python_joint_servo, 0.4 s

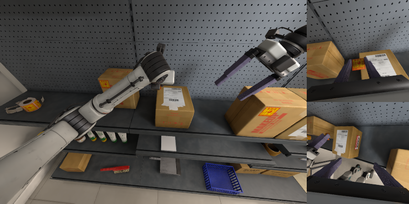R joints 104 55 -84 76 120 -95 -154, 516 -274 1137, 3 48 -87, 2 -87 -48, 128. L joints 66 8 -54 99 18 -104 -123, 609 28 1095, 76 3 -65, 3 -100 -1, 49. Torso joints 393. Base. Head 5 41. Camera 154 7 1370, 75 6 -66, 8 -100 0
right.servo_j([1.816, 0.964, -1.472, 1.321, 2.093, -1.655, -2.688])
right.gripper.move(0.128)
left.servo_j([1.161, 0.133, -0.948, 1.729, 0.310, -1.810, -2.147])
left.gripper.move(0.049)
torso.move(0.393)
base.move(0.000, 0.000, 0.000)
head.move(0.080, 0.719)

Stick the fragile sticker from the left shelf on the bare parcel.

right.servo_j([1.816, 0.964, -1.472, 1.322, 2.094, -1.655, -2.688])
left.servo_j([1.175, 0.038, -0.989, 1.437, 0.268, -1.577, -2.176])
left.gripper.move(0.047)
head.move(0.079, 0.718)
